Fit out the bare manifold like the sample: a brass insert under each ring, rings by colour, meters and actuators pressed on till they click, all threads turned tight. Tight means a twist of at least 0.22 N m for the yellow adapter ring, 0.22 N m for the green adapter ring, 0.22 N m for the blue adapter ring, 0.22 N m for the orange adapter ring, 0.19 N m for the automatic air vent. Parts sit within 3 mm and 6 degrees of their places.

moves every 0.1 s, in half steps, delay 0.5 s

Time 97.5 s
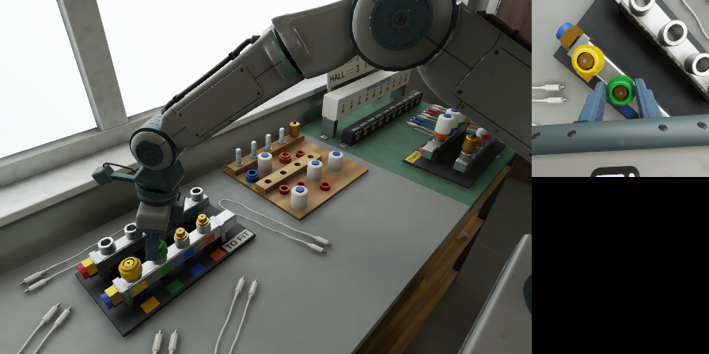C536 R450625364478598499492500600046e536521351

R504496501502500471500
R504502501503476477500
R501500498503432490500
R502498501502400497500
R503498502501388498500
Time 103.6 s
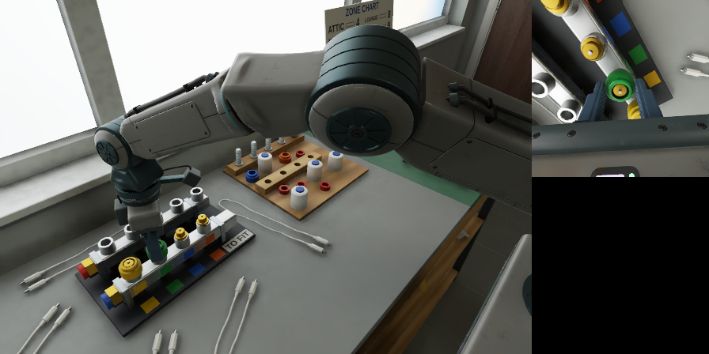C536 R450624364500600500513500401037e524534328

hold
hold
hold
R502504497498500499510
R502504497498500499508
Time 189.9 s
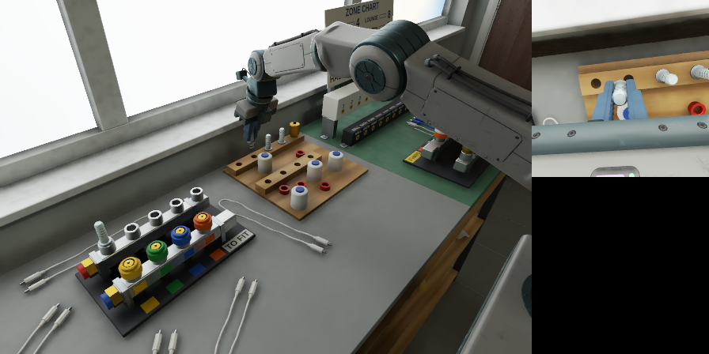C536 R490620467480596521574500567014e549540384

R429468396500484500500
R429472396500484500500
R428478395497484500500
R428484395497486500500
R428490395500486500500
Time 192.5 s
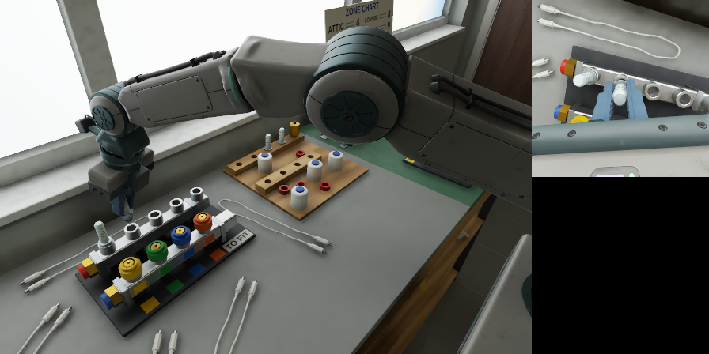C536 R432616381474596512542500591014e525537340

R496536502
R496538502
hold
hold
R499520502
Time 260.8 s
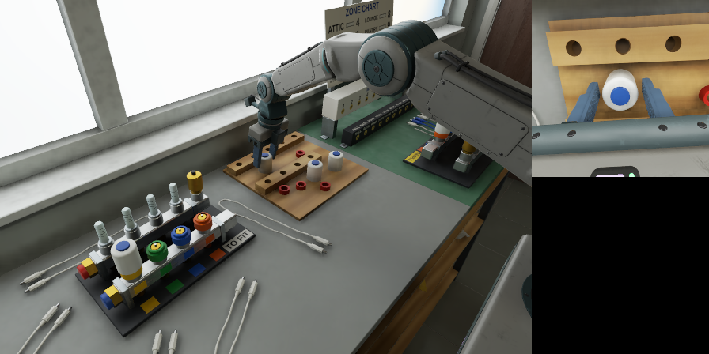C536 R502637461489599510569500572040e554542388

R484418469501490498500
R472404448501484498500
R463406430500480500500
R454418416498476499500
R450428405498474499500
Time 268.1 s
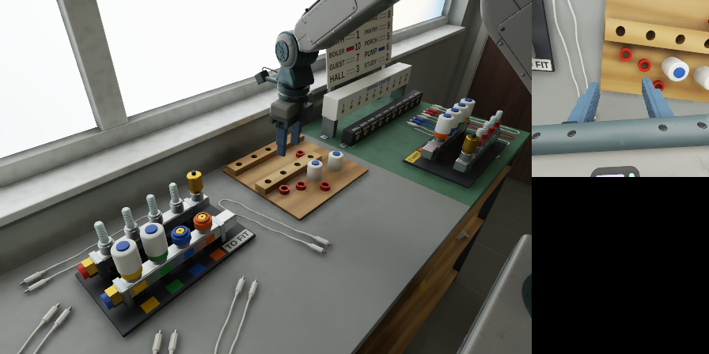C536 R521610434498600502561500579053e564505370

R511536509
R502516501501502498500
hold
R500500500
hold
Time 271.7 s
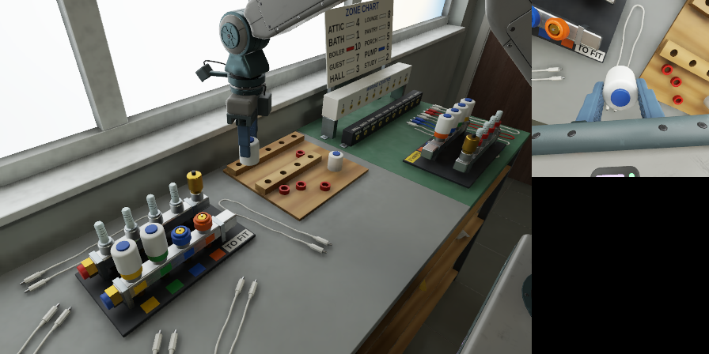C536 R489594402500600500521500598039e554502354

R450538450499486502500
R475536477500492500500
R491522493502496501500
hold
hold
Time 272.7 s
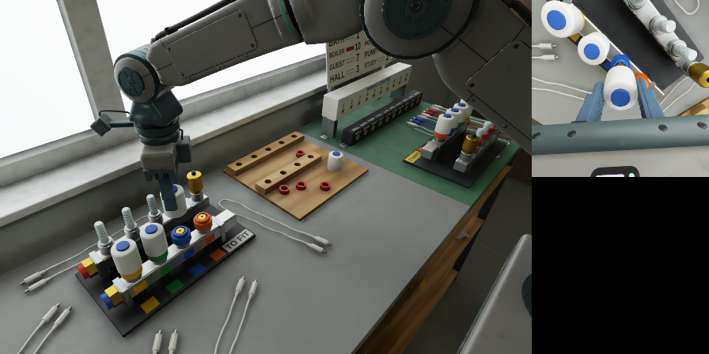C536 R460602374500600500490500600039e539515346

R500556500
R500552500
R500542500
R500530500
R500524500
R500522500
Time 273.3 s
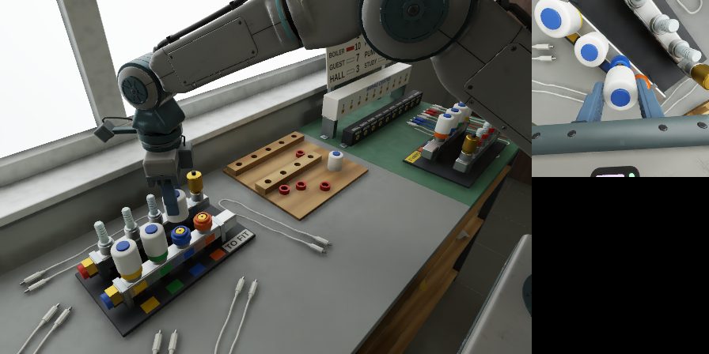C536 R460608374500600500490500600039e537518347

R500528500
R500536500498500499500
R500536500
hold
hold
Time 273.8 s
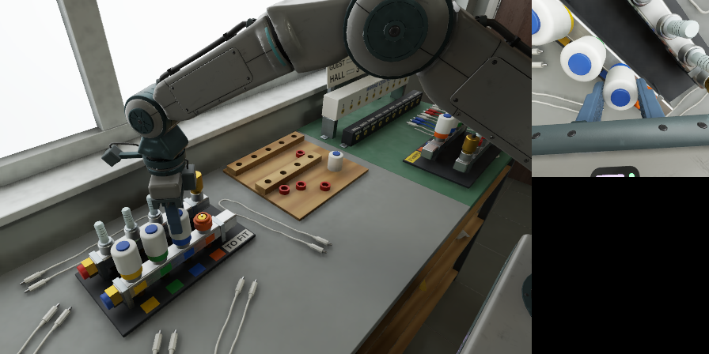C536 R460617374500600500490499600039e535521347

R500520500
R500504500
R502498501
R502494501
hold
hold
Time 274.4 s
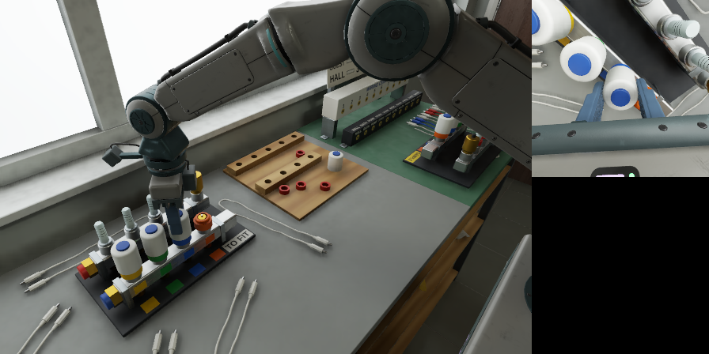C536 R460617374499600500490500600039e535521348

R500494500500500500510
hold
hold
hold
R500490500
R502468501
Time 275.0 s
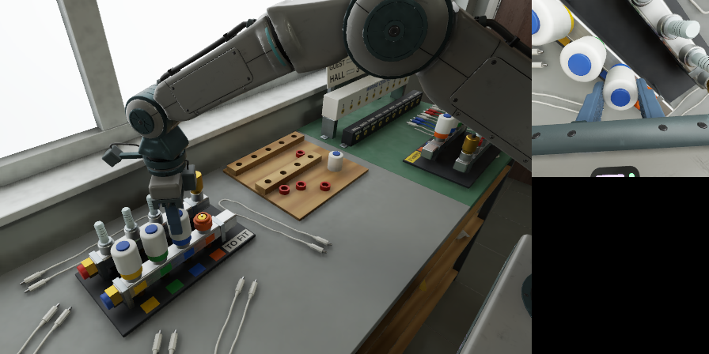C536 R460617374500600500490500600039e536520347

R509446507
R522436517500502500500e524464496
R545440540500508500500e535456504
R570456566500514500500e546452519
R590472583498520499504e552454528
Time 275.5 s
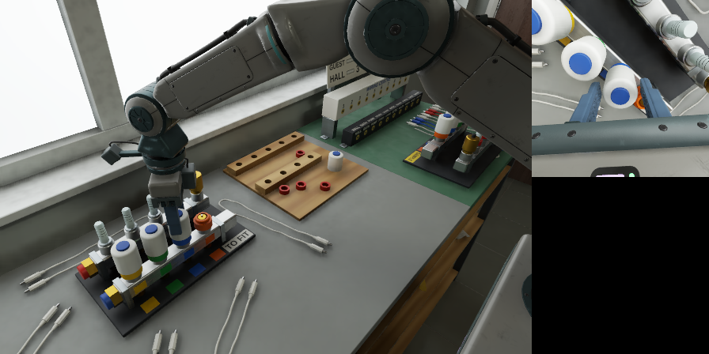C536 R460615374500600500490500600049e536519347

R597484590498524499500
R597494590500526500500
R597500590500528500500
R599506591501530498500
R597510590501532498500
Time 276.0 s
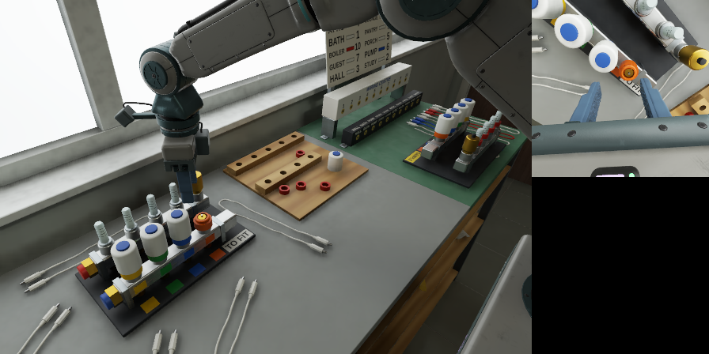C536 R471601385499600500498500600049e547507350

R597512590500532500500
R597516590500534500500
R596520591500534500500
R596524588500532500500
R596528588500532500500
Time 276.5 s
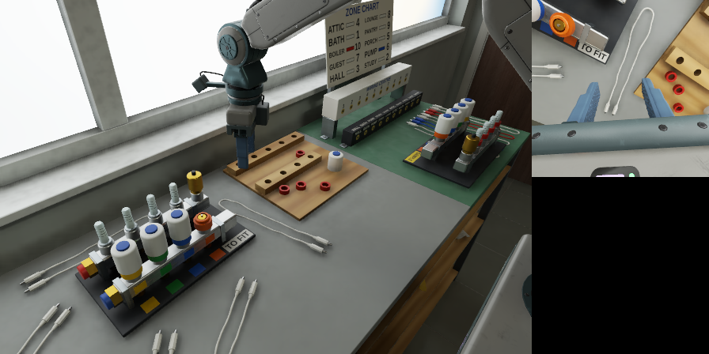C536 R497600409500600500523500597053e559501359

R596532588500532500500
R591538587500530500500
R590544586500528500500
R585554580500524500500
R577564571501522498500
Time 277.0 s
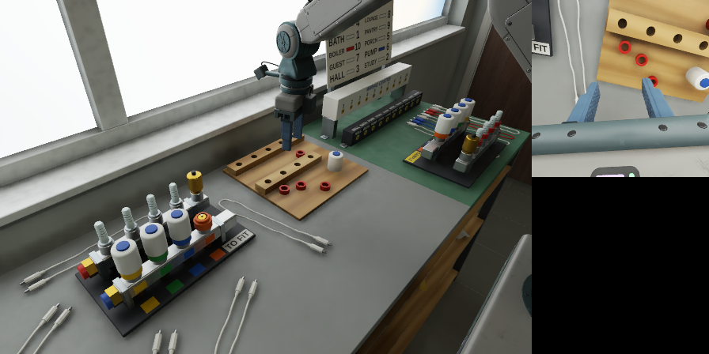C536 R523605433500600500552500586053e567503370

R558566553501518498500
R532558530500512500500
R514538514
R505516504502502501500
hold
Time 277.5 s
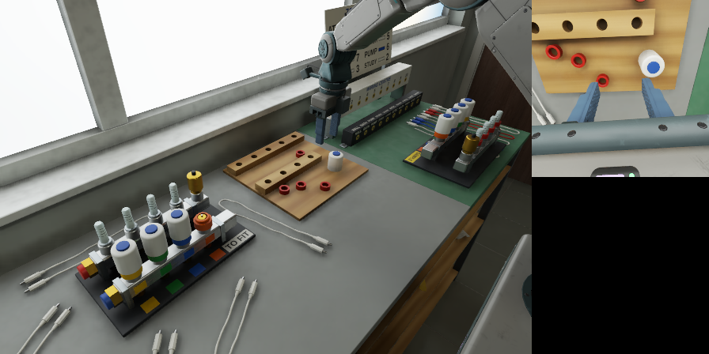C536 R547617456500600500572501569053e573514386

hold
hold
hold
R499522502
R497544500
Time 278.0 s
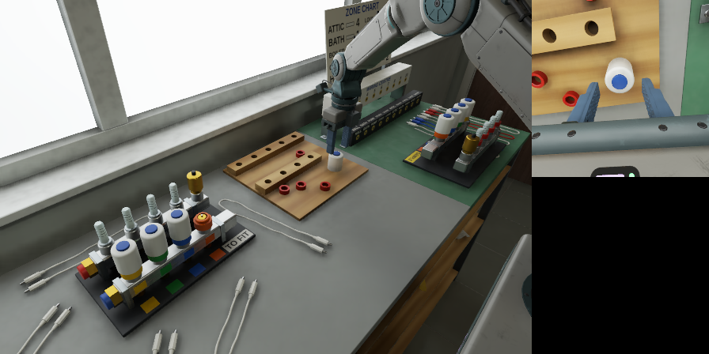C536 R554628462500600500577500564053e574520391

R497550500
R500538500
R500520500
hold
hold
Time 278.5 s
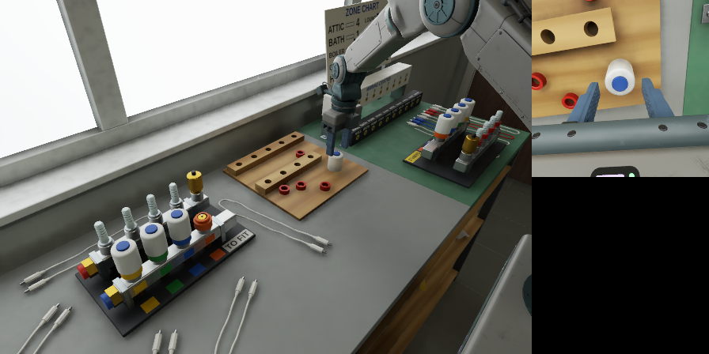C536 R554632462500600500577500564053e574522392

hold
hold
R500500500500500500460
R500500500500500500460
R500500500498500499460
hold
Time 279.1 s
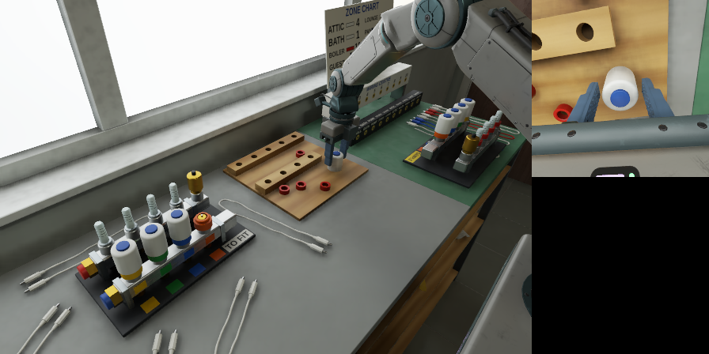C536 R554638462499600500577500564053e573525394

R500496500
R500480497e493488489
R495456493500498500500
R480426480501492498500
R463406466501486498500
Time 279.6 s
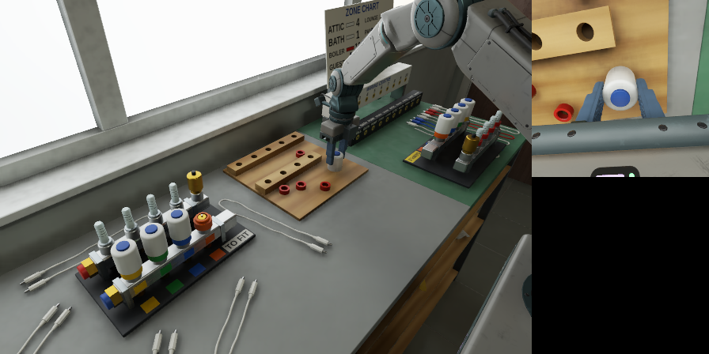C536 R554638462500600499577500564039e573526394

R444402448500480500500
R431412436500476500500
R423426427500474500500
R414434422500472500500
R411444419498470499500
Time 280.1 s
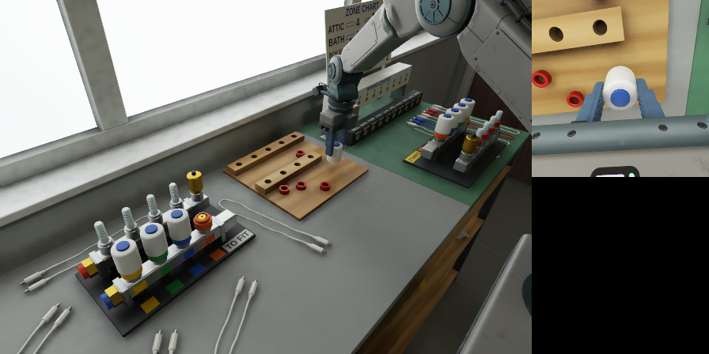C536 R549623458500600500574500568039e572516387

R410452417498468499500
R409460415500466500500
R407464414500466500500
R404470414499468502500
R403476413499468502500
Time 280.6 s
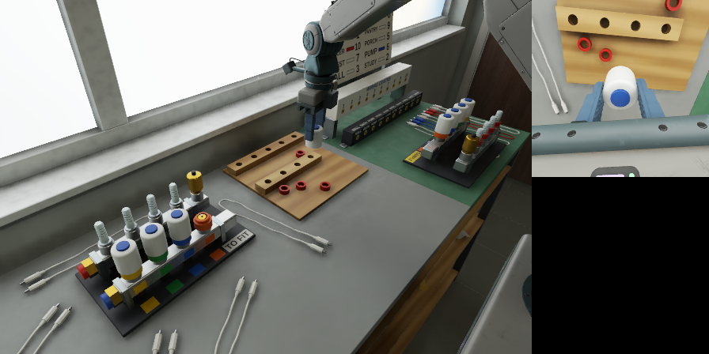C536 R531605441500600501557499582039e569505374

R404482412500468500500
R403486410500468500500
R404496412500472500500
R403504413500474500500
R408516417500476500500
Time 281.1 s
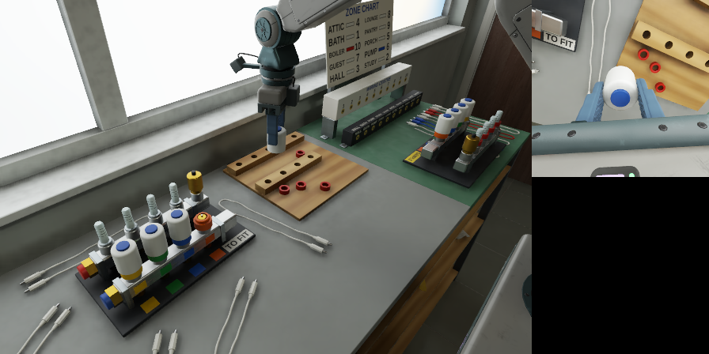C536 R503595415500600500527500596039e561499360

R417530424499480502500
R444538448499486502500
R470538474500492500500
R491524493500496500500
hold
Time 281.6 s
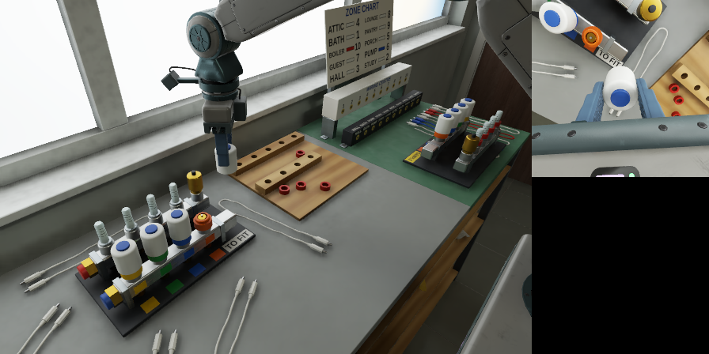C536 R480594394501600500503500600039e553503353

hold
hold
hold
hold
R500522500
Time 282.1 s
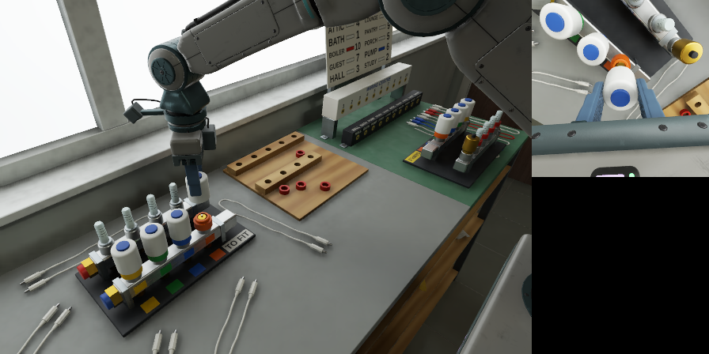C536 R469602384501600500493500600039e544511351

R498544499
R498558499
R500554500e486520499
R500540500
R500528500
R500524500
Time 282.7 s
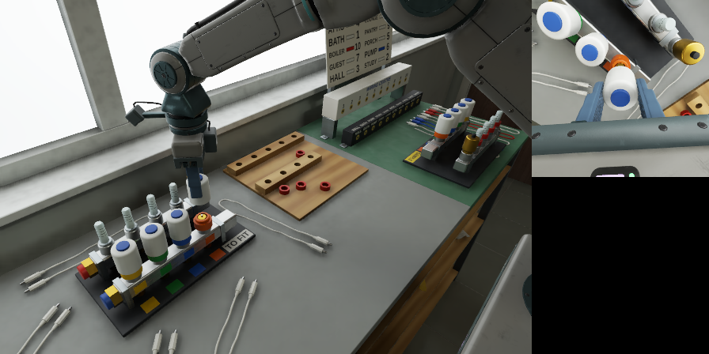C536 R469607384501600500493500600039e543513351

R502524501
R500528500
R500536500
R500538500
hold
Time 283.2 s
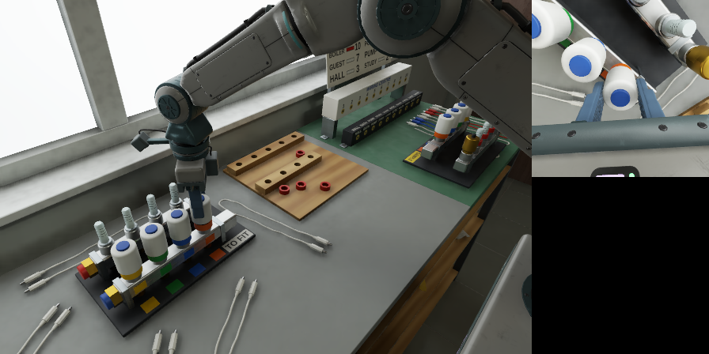C536 R469617384501600500493500600039e540517351

hold
R500520500500500500500
R500504500
R500498500
R500494500
hold
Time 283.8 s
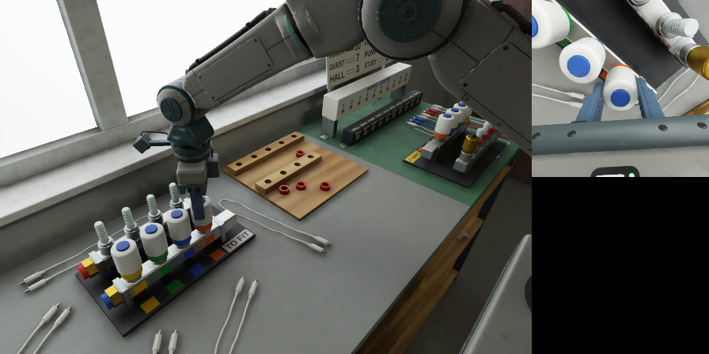C536 R469617384500600500493500600039e539517352

hold
R500494500500500500510
hold
hold
hold
R500490500
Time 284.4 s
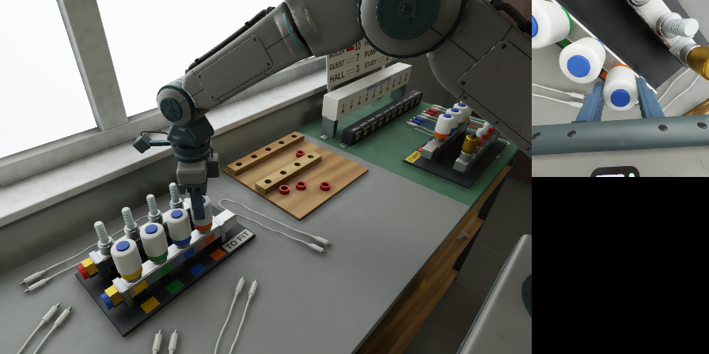C536 R469617384500600500493500600039e540516352

R500470500
R506448505
R518438516502502501500
R537444540502510504500
R562464567499520507500
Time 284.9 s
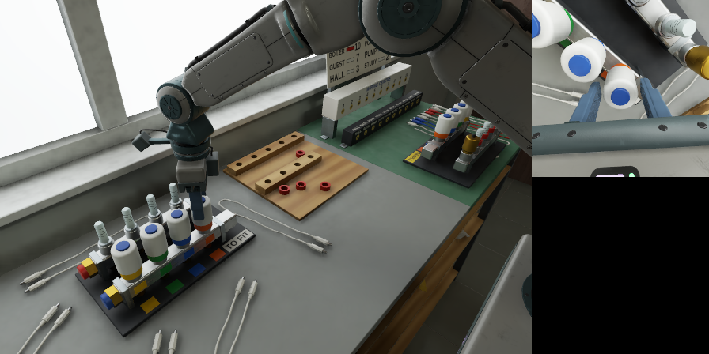C536 R469616384500600500493500600049e540516352

R578486585499530514489
R584504594501538518500
R587518594502544520500
R584530594505546519500
R581540594508546519500
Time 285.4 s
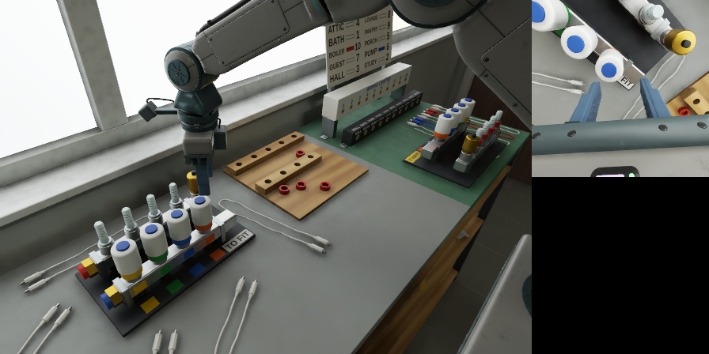C536 R476602392497600500501500600049e549507353

R579550590508544519500
R572562583509542517500
R563574572509536515500
R545574553507528511500
R526562531505518507500
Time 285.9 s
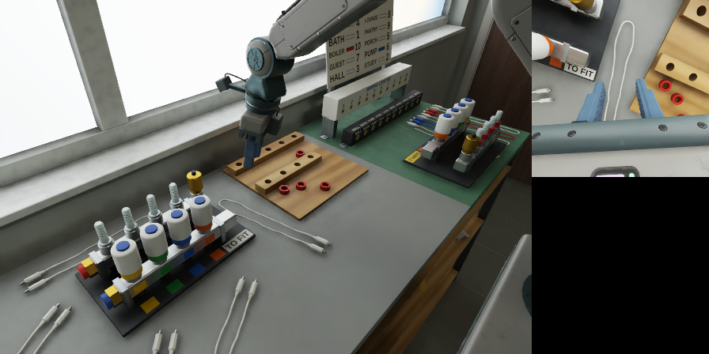C536 R499608418481598509539500592038e563500362

R511540511505510504500
hold
R498502499
hold
R500500500
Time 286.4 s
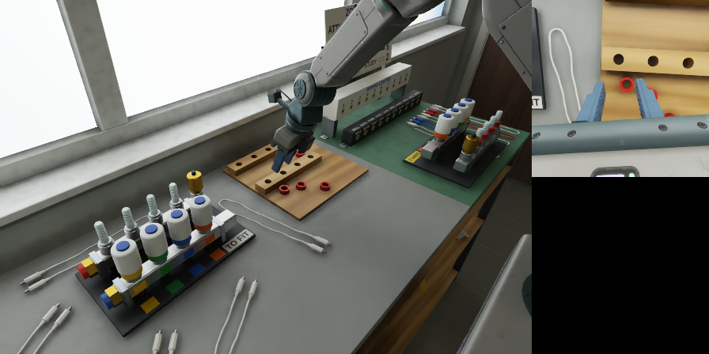C536 R513624434474594521564500577038e566504372

R500512500
R503532500
R503548500
R502554501
R500550500
R500538500
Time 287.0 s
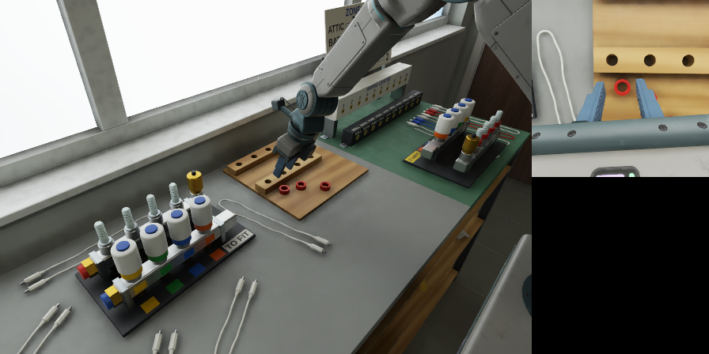C536 R514628434473593524566500575038e565507374

R500522500
hold
hold
R500500500
hold
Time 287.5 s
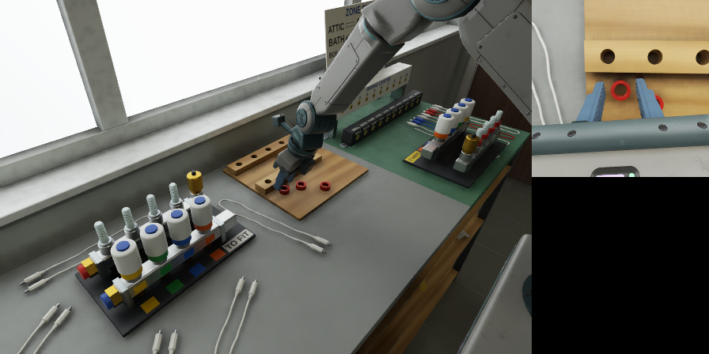C536 R514639434474594523566500575038e563514379

R500500500500500500486
hold
hold
R500500500500500500497
R498488499
R497470498500500500497
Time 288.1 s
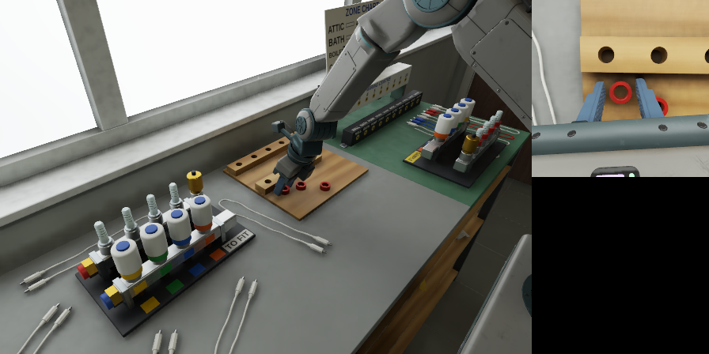C536 R514642434473594523566500575038e563516380

R487442490500498500497
R472418478500496500500
R452404464498494499500
R435408454498492499500
R421418445500490500500e472470429
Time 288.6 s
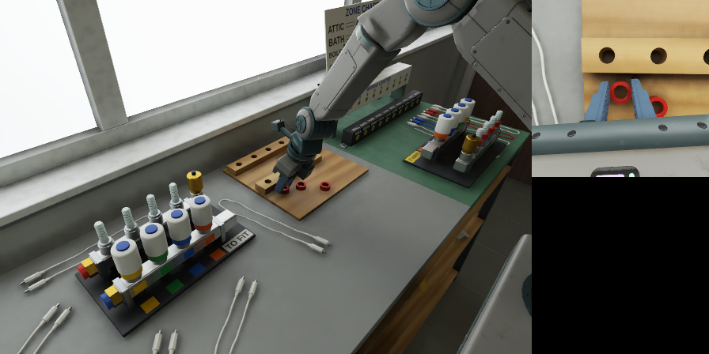C536 R514639434473593523566500575027e563514379

R410430439500490500500
R404440434500490500500
R402448433500488500500
R401454432500488500500
R399462431500488500500
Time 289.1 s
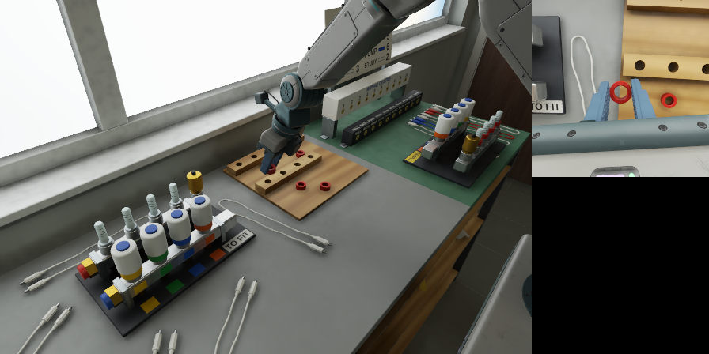C536 R502619426472594521562500579026e562504367

R396468428500488500500
R396474428500488500500
R395478427500488500500
R393484429500488500500
R393492429499490502500
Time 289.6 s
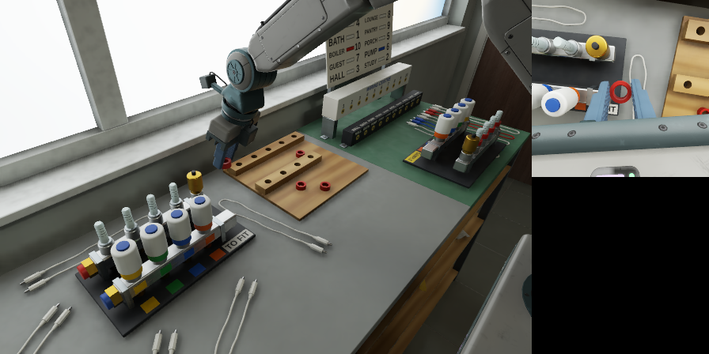C536 R476604408470594519553500585026e553502351

R393500429500490503500
R398510429502490501500
R404524434500492500500
R424534451499494502500
R454538471
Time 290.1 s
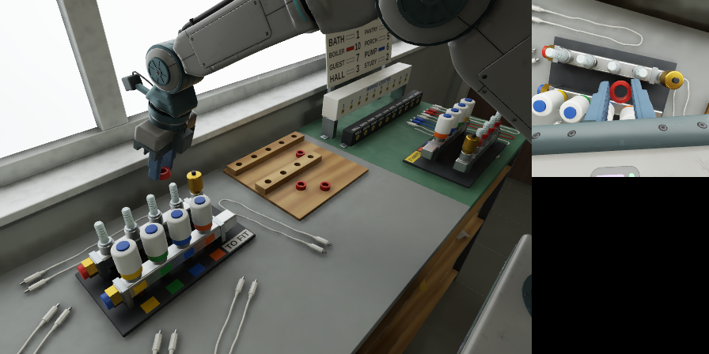C536 R445598387469594515543500590026e538514341

R479528488500498503500
R494514495
R498502499
hold
hold
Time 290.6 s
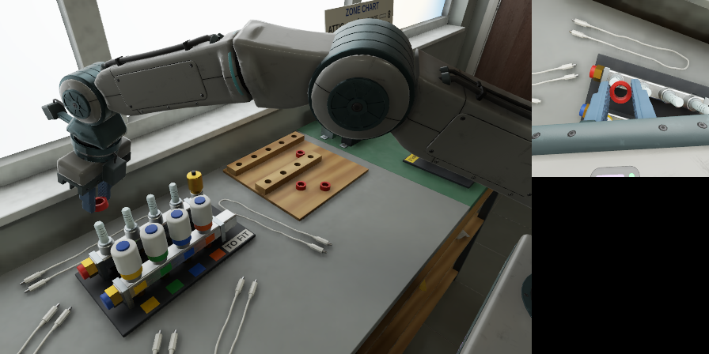C536 R423605372468594513537500593026e525535338

hold
R500514500
R501530498
R501544498
R498546499
R500546500
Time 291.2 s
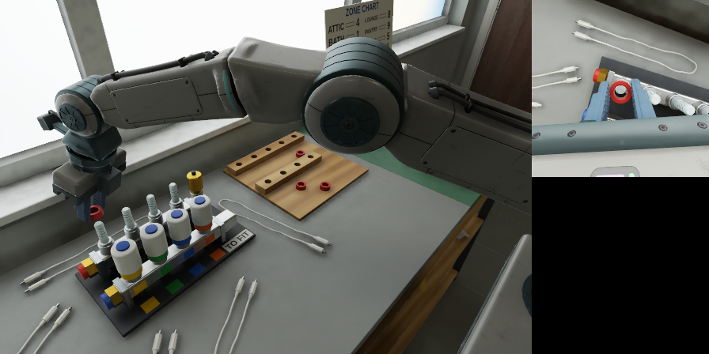C536 R422607371467594513536500593026e525537338

R500540500
R500534500
R499528502
R499516502
hold
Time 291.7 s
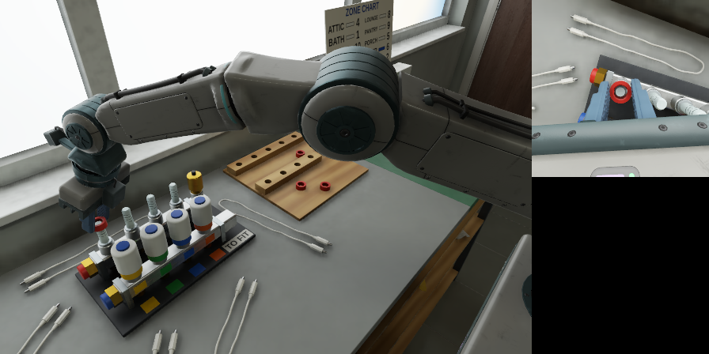C536 R422616371467594513536500593026e523541338

hold
R500502500500500500510
hold
hold
hold
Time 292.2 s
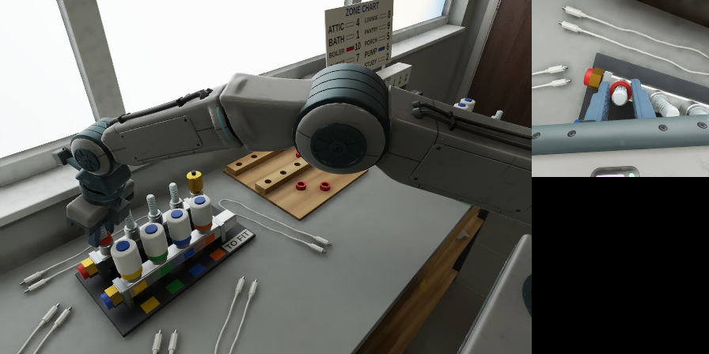C536 R422623371467593513536500593026e523544338

R502488501
R502468501
R505446504
R512428507
R534428522500502497500
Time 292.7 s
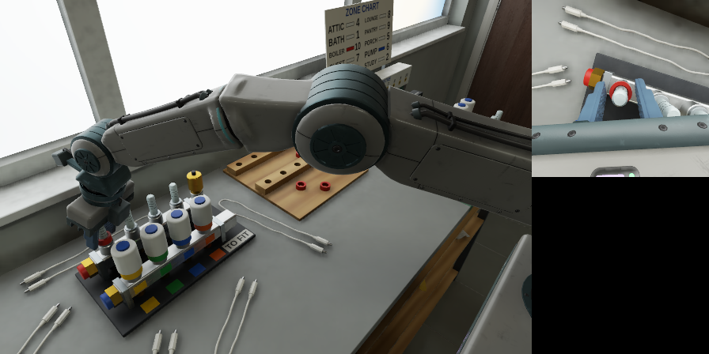C536 R422623371467594513536500593036e523544338

R568442543500506497500
R593460560500508497500e551402510
R606474569498510496500e556410513
R609486568498512496503e554426519
R611496572498514496500e553438524
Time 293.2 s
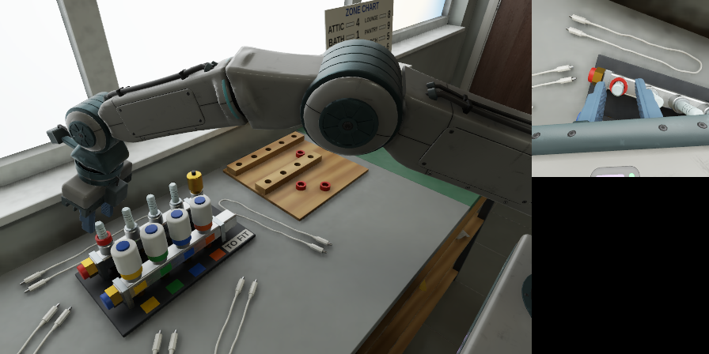C536 R424611372467593513536500593036e525537338

R611500572498516496500
R611504572498516496500
R610510571497516495500
R610512571497516495500
R610516571497516495500
